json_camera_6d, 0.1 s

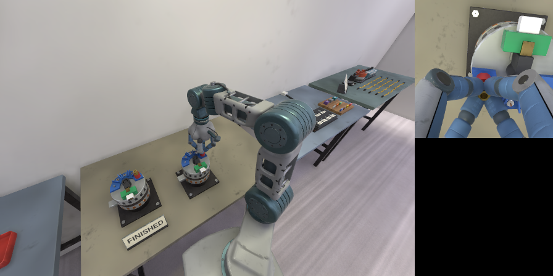R -24 50 693, 0 73 68, -99 -8 9, 7, tips 0 -13 155, 13 0 156, 0 13 157, -13 0 156. Base. Camera 693, 0 -73 -68
{"arm": {"position": [-0.024, 0.050, 0.693], "rotation": [-0.120, 0.676, -0.727, -0.993, -0.084, 0.086], "gripper": 0.007, "thumb": [0.000, -0.013, 0.155], "index": [0.013, 0.000, 0.156], "middle": [0.000, 0.013, 0.157], "ring": [-0.013, 0.000, 0.156]}, "base": [0.000, 0.000, 0.000]}

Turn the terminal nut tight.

{"arm": {"position": [-0.024, 0.049, 0.692], "rotation": [-0.608, 0.542, -0.581, -0.794, -0.415, 0.443], "gripper": 0.000, "thumb": [0.000, 0.012, 0.139], "index": [-0.024, 0.000, 0.127], "middle": [0.000, -0.024, 0.126], "ring": [0.024, 0.000, 0.127]}, "base": [0.000, 0.000, 0.000]}
